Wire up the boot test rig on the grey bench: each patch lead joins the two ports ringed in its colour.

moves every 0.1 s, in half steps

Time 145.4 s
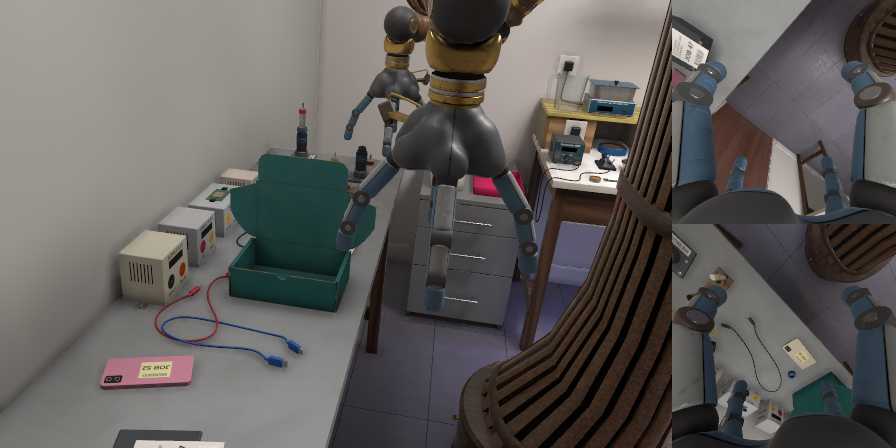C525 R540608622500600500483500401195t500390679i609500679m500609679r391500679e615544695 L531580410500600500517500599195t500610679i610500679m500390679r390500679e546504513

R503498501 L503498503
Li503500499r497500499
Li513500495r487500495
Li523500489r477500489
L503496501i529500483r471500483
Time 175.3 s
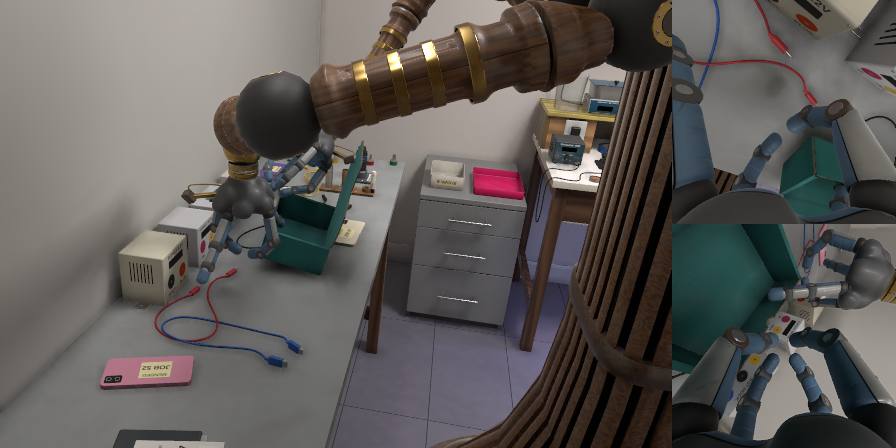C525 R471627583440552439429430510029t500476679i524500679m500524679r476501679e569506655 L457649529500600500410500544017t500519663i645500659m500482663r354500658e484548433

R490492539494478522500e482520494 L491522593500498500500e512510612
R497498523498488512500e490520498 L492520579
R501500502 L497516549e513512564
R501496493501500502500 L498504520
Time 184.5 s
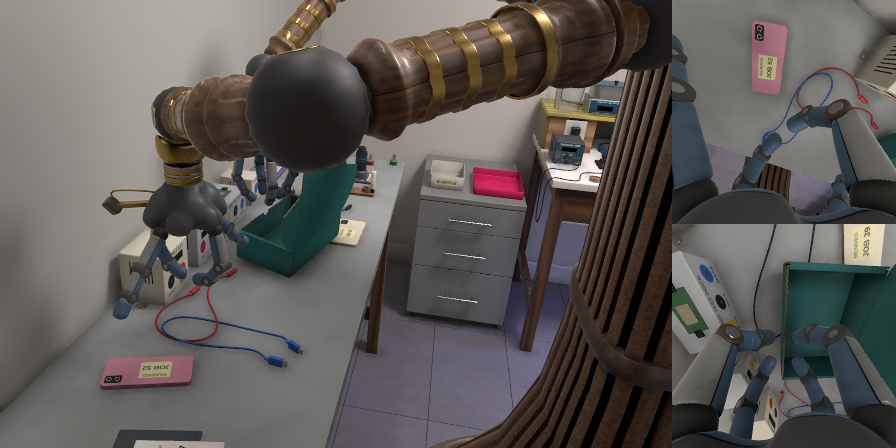C525 R464632577501600504531503405042t500469679i531500679m500531679r469500679e528495624 L443628466500600500413500549017t500519663i646500657m500482663r356500660e494532378

hold
hold
hold
R503500501 L503500501
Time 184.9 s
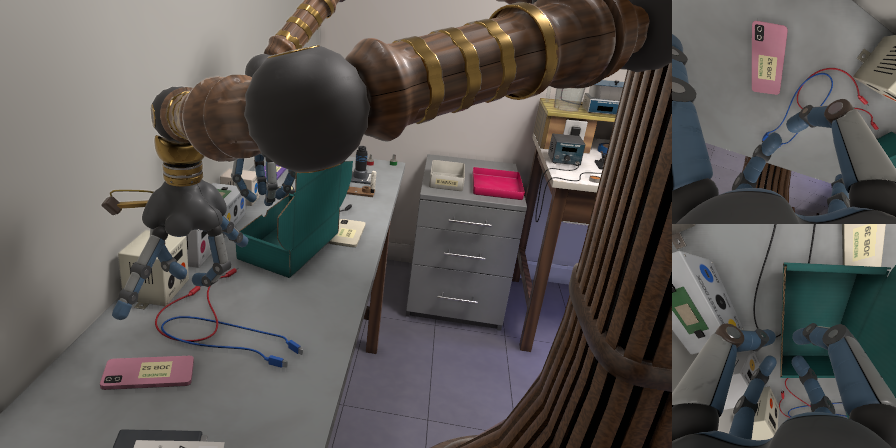C525 R464632577501600504531503405042t500469679i531500679m500531679r469500679e528495624 L443629466500600500413500549017t500519663i646500657m500482663r356500660e494532378

hold
L503498501
R503498501
hold
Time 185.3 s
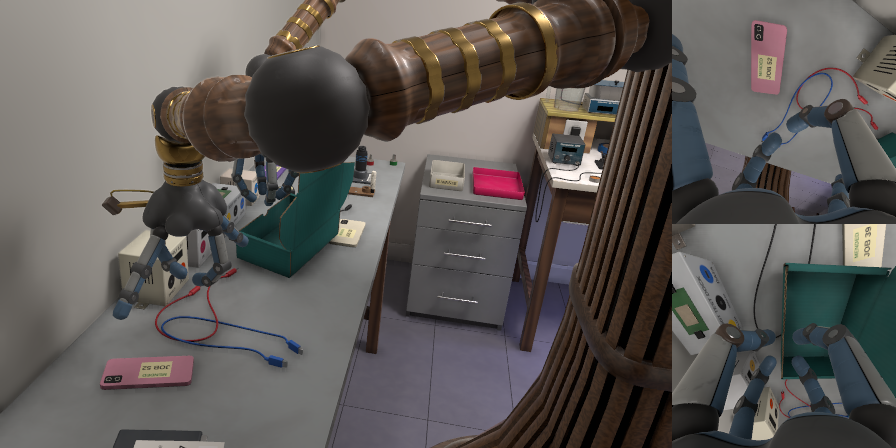C525 R464633578501600504531503405042t500469679i531500679m500531679r469500679e528495624 L443629466500600500413500549017t500519663i646500657m500482663r356500660e494532379

hold
hold
R502510499e496526502
R503524501e499542507
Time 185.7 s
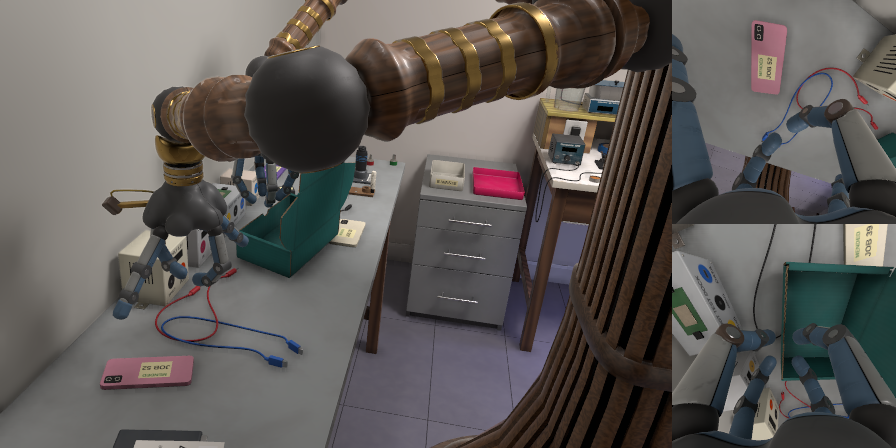C525 R464634577501600503531503405042t500469679i531500679m500531679r469500679e528496624 L443629466500600500413500549017t500519663i646500657m500482663r356500660e494532379

R503540503e501570513
R503550501e508586518
R503552501e501578508
R502544504
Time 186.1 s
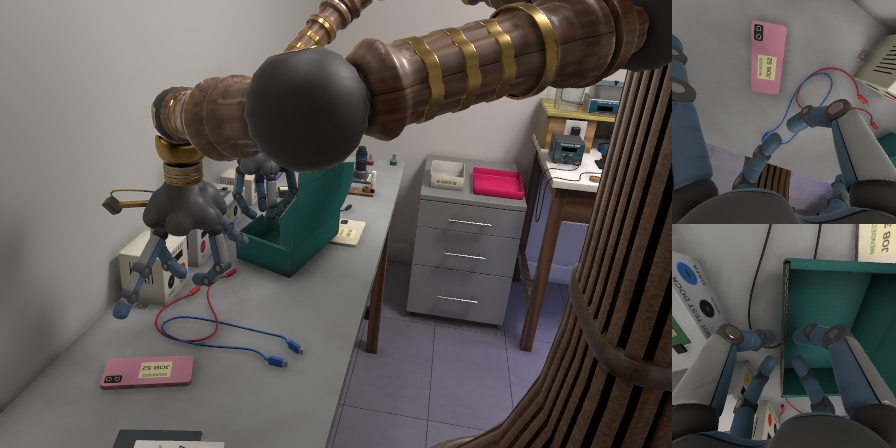C525 R464645578501600503531503405042t500469679i531500679m500531679r469500679e530511628 L443628466500600500413500549017t500519663i646500657m500482663r356500660e494532379

R503530501
R504518498
hold
R502500499
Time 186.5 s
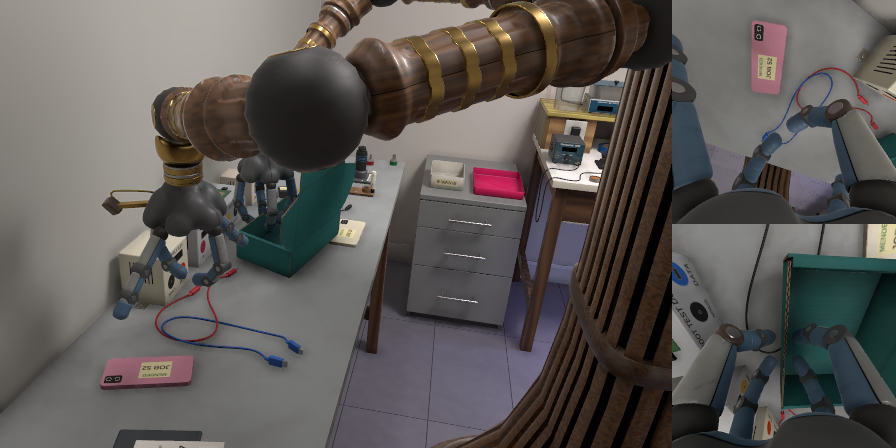C525 R464649578501600504531503405042t500469679i531500679m500531679r469500679e529514627 L443629466500600500413500549017t500519663i646500657m500482663r356500660e494532379

hold
hold
Rt500503500i497500500m500497500r504500500
Rt500509500i491500500m500492500r509500500
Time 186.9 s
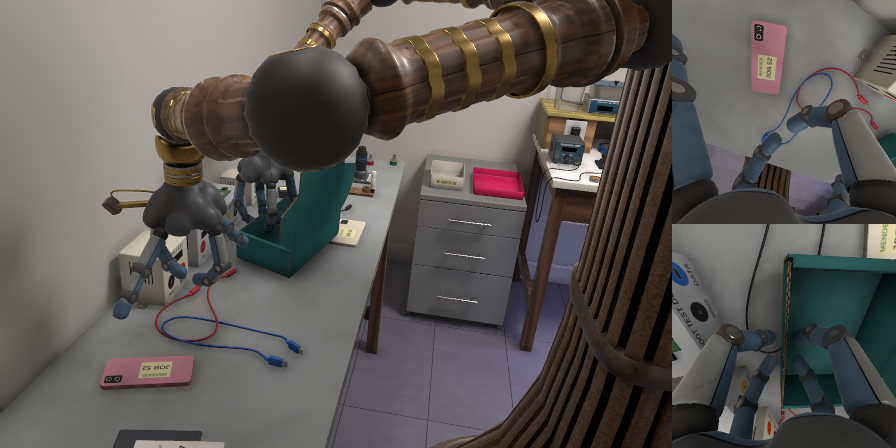C525 R464649578501600503531503405039t500471679i530500679m500530679r471500679e529515627 L443629466500600500413500549017t500519663i646500657m500482663r356500660e494532379

Rt500513500i488500500m500488500r513500500
Rt500513500i487500500m500488500r513500500
Rt500506499i494500499r507500499
Rt500504499i494500499m500494499r506500499
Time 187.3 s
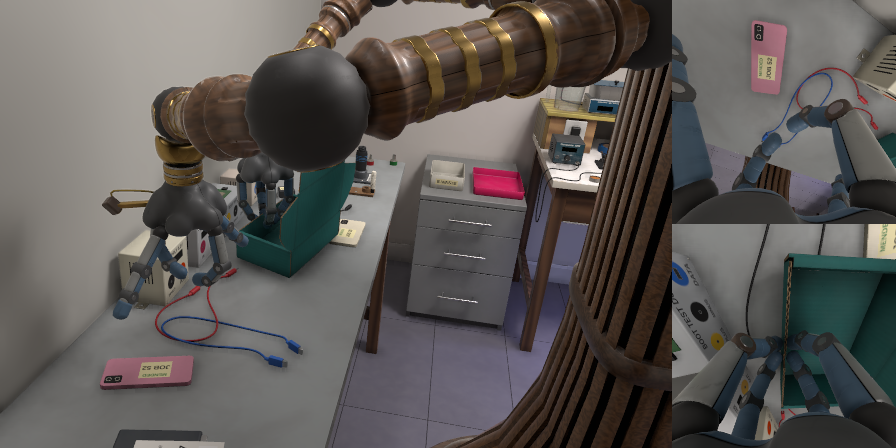C525 R464649578501600503531503405014t500484679i518500679m500518679r483500679e529514627 L443629466500600500413500549017t500519663i646500657m500482663r356500660e494532379

Rt500503499i496500498m500497498r505499498
Rt500506498i492500496m500494496r508500496
Rt500507496i489500494m500490494r512500493
Ri491500495m500493496r510500494
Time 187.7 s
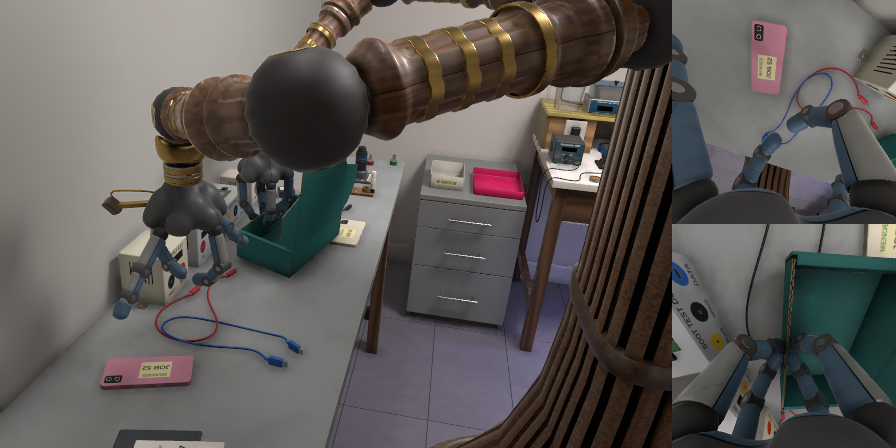C525 R464649578501600503531503405006t500488677i514500677m500514677r487500678e529514627 L443629466500600500413500549017t500519663i646500657m500482663r356500660e494532379

hold
Rt500504498
Ri491499496m499493497
R504498498i491499495m499493496r509500495
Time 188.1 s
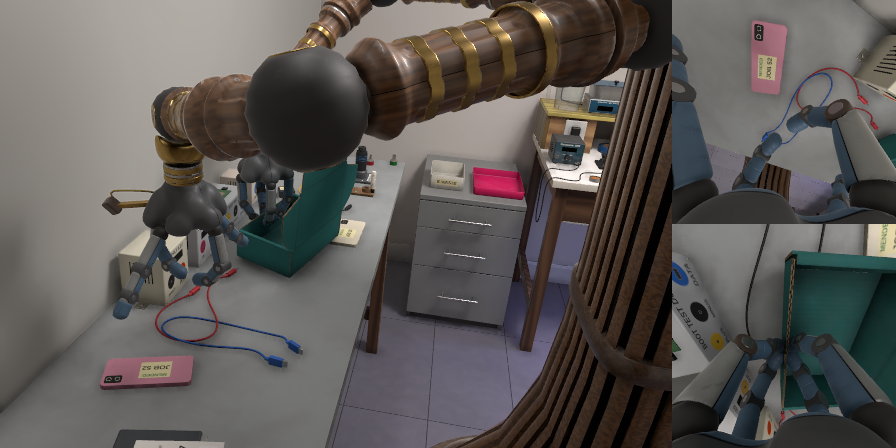C525 R464649578501600504531503405006t500488677i514500678m500513677r487500678e529514627 L443629466500600500413500549017t500519663i646500657m500482663r356500660e494532379

R506494498502500504500t500505497
R510488498504500509500i490500495e512506512
R516482498506500515500t500506497r510500495e523510523
R519478494506500519500i490500494m499493496e519494520
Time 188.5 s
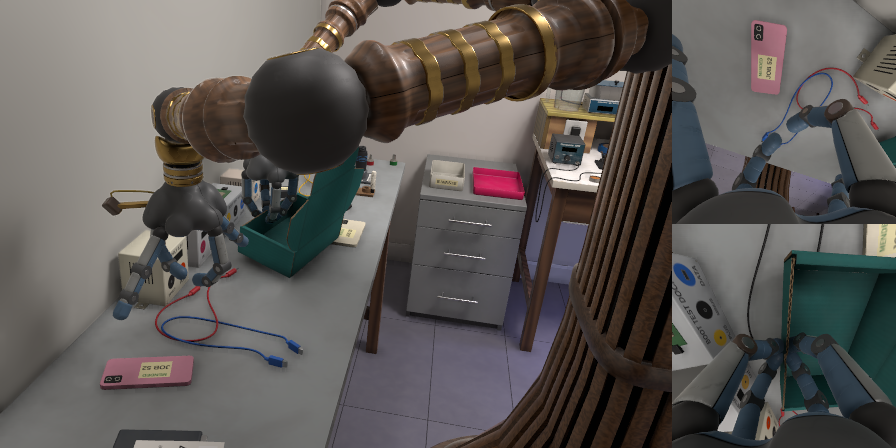C525 R466646578492599507531509405006t500488677i514500678m500513676r487500678e532514631 L443629466500600500413500549017t500519663i646500657m500482663r356500660e494532378

R519476494507500521500m499492496r510500494
R520480490506498519500 L502500499
R522486476503496512500
R526492459500494504500
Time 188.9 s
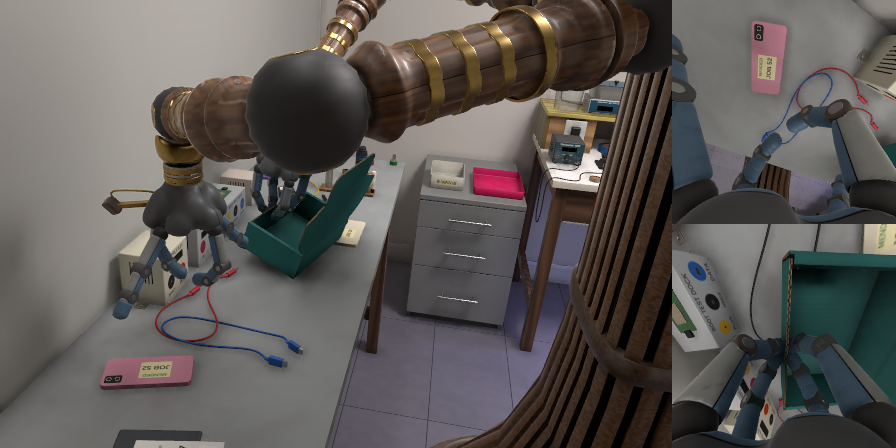C525 R470642574481598510531515406005t500488677i514500677m501513677r487500677e535511633 L443629466500600500413500549017t500519663i646500657m500482663r356500660e494532379

R527498450501494502500
R528500447500492500500
R530500446500492500500t500506496i489499494m499491495r510500494
R528500447500494500500e475506476
